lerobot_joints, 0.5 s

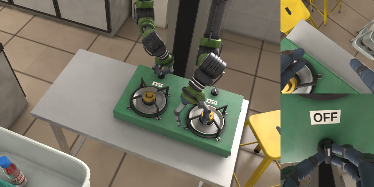R joints -44 16 100 37 -105 131, 361 139 108, -13 -14 -98, 35 -93 9, 5, tips 0 -9 144, 12 13 145, -12 12 146. L joints 27 24 112 28 -96 116, 603 450 253, 28 32 -91, 75 -66 0, 79, tips 0 49 145, 12 -47 147, -12 -47 146. Torso joints 647. Base. Camera 1209 672 1211, -48 -38 -79, -63 77 1
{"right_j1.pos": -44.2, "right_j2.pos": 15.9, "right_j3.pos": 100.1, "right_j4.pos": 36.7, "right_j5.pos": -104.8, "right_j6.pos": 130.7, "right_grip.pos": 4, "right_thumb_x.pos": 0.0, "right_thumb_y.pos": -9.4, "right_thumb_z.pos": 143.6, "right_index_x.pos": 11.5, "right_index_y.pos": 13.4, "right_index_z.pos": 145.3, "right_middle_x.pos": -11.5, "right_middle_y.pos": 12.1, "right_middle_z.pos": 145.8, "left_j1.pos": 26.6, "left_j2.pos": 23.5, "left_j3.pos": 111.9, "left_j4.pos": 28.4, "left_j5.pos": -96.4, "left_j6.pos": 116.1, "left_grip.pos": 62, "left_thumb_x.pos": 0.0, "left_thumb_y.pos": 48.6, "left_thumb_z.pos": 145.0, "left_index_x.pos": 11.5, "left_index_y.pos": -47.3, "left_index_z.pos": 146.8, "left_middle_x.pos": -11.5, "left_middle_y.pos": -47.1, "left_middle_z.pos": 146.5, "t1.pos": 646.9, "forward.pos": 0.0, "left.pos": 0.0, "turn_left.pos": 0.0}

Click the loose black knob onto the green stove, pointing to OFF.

{"right_j1.pos": -44.0, "right_j2.pos": 16.0, "right_j3.pos": 100.5, "right_j4.pos": 36.8, "right_j5.pos": -105.2, "right_j6.pos": 130.9, "right_grip.pos": 9, "right_thumb_x.pos": 0.0, "right_thumb_y.pos": -13.6, "right_thumb_z.pos": 143.4, "right_index_x.pos": 11.5, "right_index_y.pos": 16.8, "right_index_z.pos": 145.5, "right_middle_x.pos": -11.5, "right_middle_y.pos": 15.4, "right_middle_z.pos": 146.1, "left_j1.pos": 26.6, "left_j2.pos": 23.4, "left_j3.pos": 111.8, "left_j4.pos": 28.4, "left_j5.pos": -96.3, "left_j6.pos": 116.0, "left_grip.pos": 63, "left_thumb_x.pos": 0.0, "left_thumb_y.pos": 48.8, "left_thumb_z.pos": 145.0, "left_index_x.pos": 11.5, "left_index_y.pos": -47.9, "left_index_z.pos": 146.7, "left_middle_x.pos": -11.5, "left_middle_y.pos": -47.0, "left_middle_z.pos": 146.4, "t1.pos": 647.2, "forward.pos": 0.0, "left.pos": -0.1, "turn_left.pos": 0.0}
